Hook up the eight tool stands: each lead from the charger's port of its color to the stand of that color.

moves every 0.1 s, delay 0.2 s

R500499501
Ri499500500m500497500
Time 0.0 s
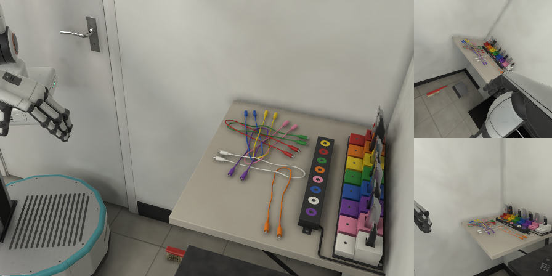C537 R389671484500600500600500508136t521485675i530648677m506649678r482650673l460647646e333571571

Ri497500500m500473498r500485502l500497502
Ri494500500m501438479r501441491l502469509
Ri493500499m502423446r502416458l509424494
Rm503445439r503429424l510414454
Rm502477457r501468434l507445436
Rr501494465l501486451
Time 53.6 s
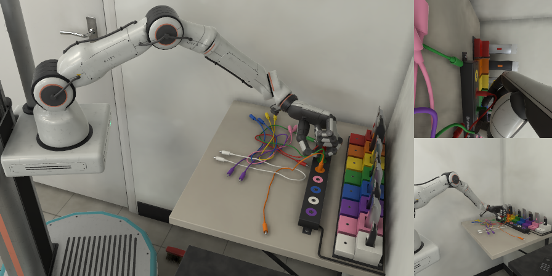C537 R598714514511559420599485502008t525545655i525589656m509561603r486557592l470556583e472621542

R501474510504499497500t499501500i500499501
R504475501507499494500t499503500
R506479491512498492500
R507482485515497491500
R505485481517496490500
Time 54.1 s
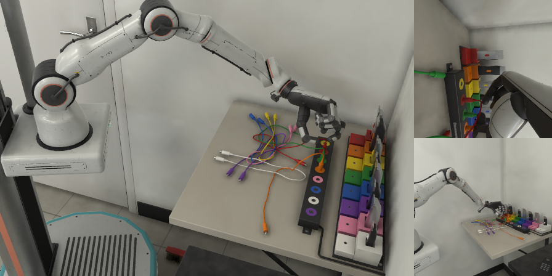C537 R599704518516564425598478502010t524544655i525590657m508561605r486557594l470555585e468612540

R504489481519495491500i500499499
R502493481520496492500
R501495481519496494500
R498497482519496496500
R497497482519497497500
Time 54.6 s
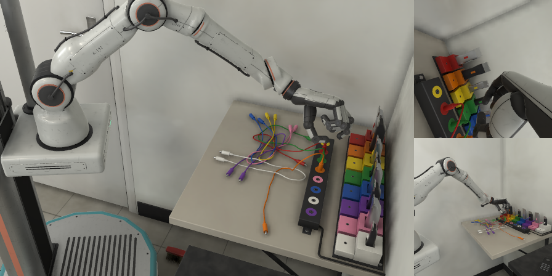C537 R603699510532581451593463499009t524545655i525589656m508561605r486557594l470555585e462602528

R495498483519498499500
R493499483519498501500
R491499481521500503500
R489500480522501505500
R491500484517501505500
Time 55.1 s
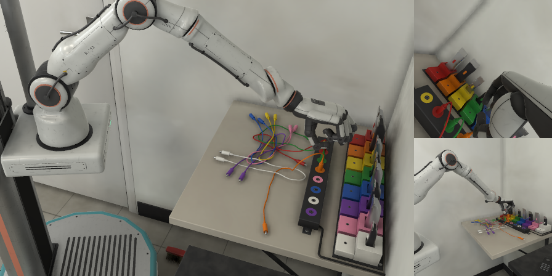C537 R601699502534593487593465489009t524545655i525589656m508561605r486557594l470555585e458597517

R493499490510502504500
R492501492507503504500
R490501489509504506500
R488501485512506509500
R486501484513509511500
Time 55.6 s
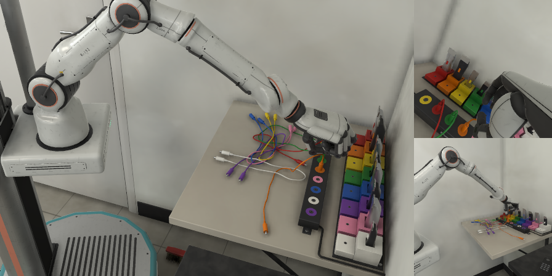C537 R596700497527596506595475479009t524545655i525589656m508561605r486557594l470555585e457597511

R485502483513511512500
R484501483512512512500
R484501483511514512500
R484501484509516512500
R484501483508518513500
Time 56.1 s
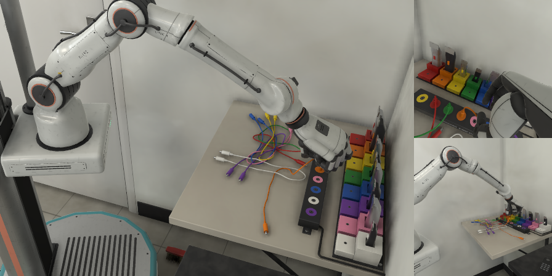C537 R588701489510596526591502458009t524545655i525589656m508561605r486557594l470555585e457599506

R484501485506520513500
R484501485505521513500
R484501485504523512500
R484501485503524512500
R484501486502524511500
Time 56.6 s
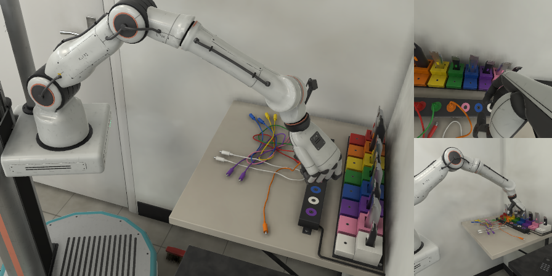C537 R579702481501593538566528430009t524545655i525589656m508561605r486557594l470555585e459601504

R484501487500525510500
R483501487499527510500
R484501489498526509500
R484501489496527508500
R484501489495528508500
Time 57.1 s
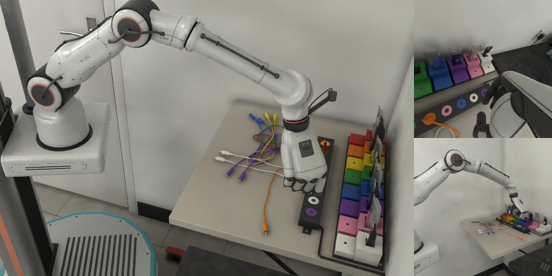C537 R571703472504592539519538409009t524545655i525589656m508561605r486557594l470555585e461603504

R484501490495528507500
R484502491494528506500
R484502491492527505500
R484502491491528504500
R484502492490528503500
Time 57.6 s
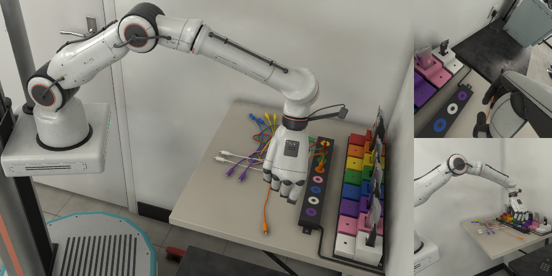C537 R562704465512596526465528411009t524545655i525589656m508561605r486557594l470555585e465608505

R484502493489527502500
R484503493487527502500
R485502493486526501500
R484503493485526500500
R484503493484525499500
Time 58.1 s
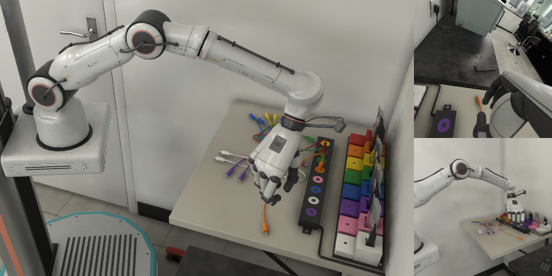C537 R553705457515599493420508441009t524545655i525589656m508561605r486557594l470555585e469613507

R486503495485522499500
R488503496486519499500
R491502497489514499500
R493502498492509499500
R496499500496505499500
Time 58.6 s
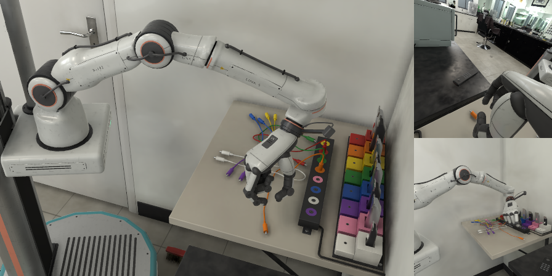C537 R547706452510593464404500473009t524545655i525589656m508561605r486557594l470555585e473620508

R498500501
hold
hold
hold
hold
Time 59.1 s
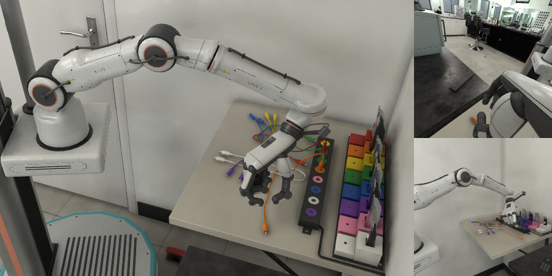C537 R546706451509591459402500479009t524545655i525589656m508561605r486557594l470555585e473621508

hold
R498499501
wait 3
R500507499500502500500
R500516498500505500500
R500521498500506500500
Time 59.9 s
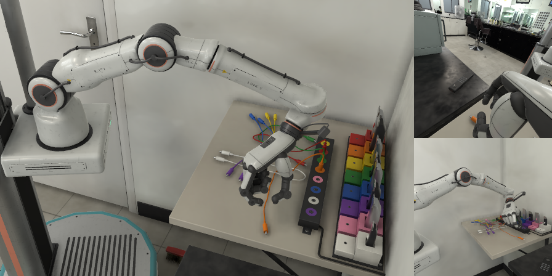C537 R545707451509591459402500480009t524545655i525589656m508561605r486557594l470555585e474622508

R500519498500505500500
R500519498500505500500
R500520498500505500500
R500521499500504500500
R499520500
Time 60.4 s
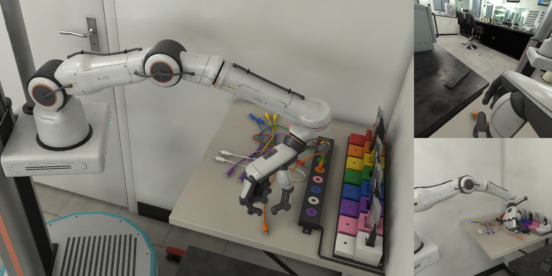C537 R546717450504591458400500490009t524545655i525589656m508561605r486557594l470555585e478635506

R499516500
R499511499500500499500
R500508498
R500506499
hold
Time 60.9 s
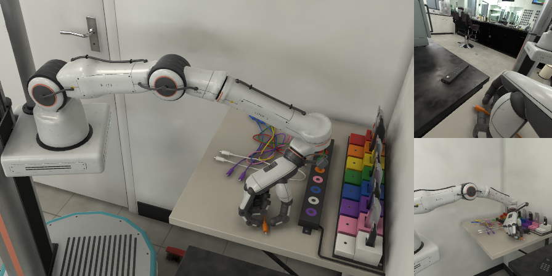C537 R546726449503591458400500493009t524545655i525589656m508561605r486557594l470555585e480642505

R498501501
hold
hold
R499502500499500500500t499501501i499498501
Rt499504500i500496500
